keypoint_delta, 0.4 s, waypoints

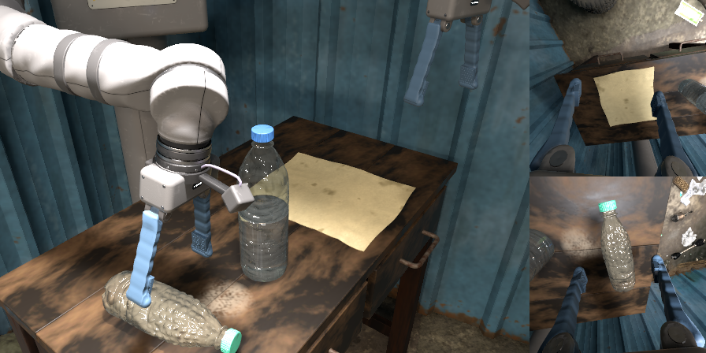R -127 417 462, -17 98 -6, -49 -14 -86, 115. L 293 261 721, 0 100 0, -83 0 -55, 124. Camera 531, 0 51 86, 100 1 0

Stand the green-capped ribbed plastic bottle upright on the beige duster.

R497538496499501499502500498 L500500500500500500500500500
